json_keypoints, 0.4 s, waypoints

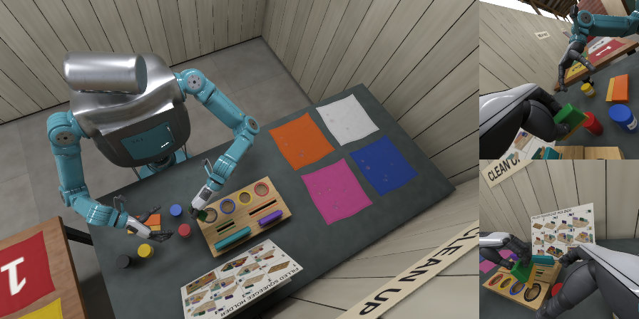R 465 -77 989, -8 82 -57, 100 5 -7, 96, tips 15 -8 124, 21 102 125, 4 102 125. L 490 51 988, 10 -27 -96, -47 84 -28, 15, tips 15 -33 124, 20 -62 125, 4 -62 126. Base. Camera 761 25 2016, -34 24 -91, 48 88 6
{"right": {"points": [474.7, -175.1, 1058.2, 407.5, -80.0, 993.5, 522.8, -74.4, 985.4], "thumb": [15.0, -8.3, 124.0], "index": [20.8, 102.3, 125.3], "middle": [3.9, 102.5, 125.3]}, "left": {"points": [477.6, 82.8, 1103.2, 481.6, 65.2, 983.3, 497.7, 36.1, 993.1], "thumb": [14.7, -32.5, 124.2], "index": [20.4, -62.1, 125.3], "middle": [4.4, -62.3, 125.7]}, "base": [0.0, 0.0, 0.000]}

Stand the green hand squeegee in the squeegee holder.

{"right": {"points": [444.3, -192.3, 1071.7, 385.8, -118.8, 977.4, 499.6, -133.3, 965.9], "thumb": [15.0, -7.3, 123.9], "index": [20.8, 101.4, 125.3], "middle": [3.9, 101.5, 125.3]}, "left": {"points": [507.7, 102.2, 1098.2, 510.3, 90.0, 978.4, 526.4, 78.6, 981.6], "thumb": [15.5, -50.5, 118.2], "index": [20.4, -50.3, 121.8], "middle": [4.9, -54.4, 122.8]}, "base": [-0.2, 0.0, 0.000]}
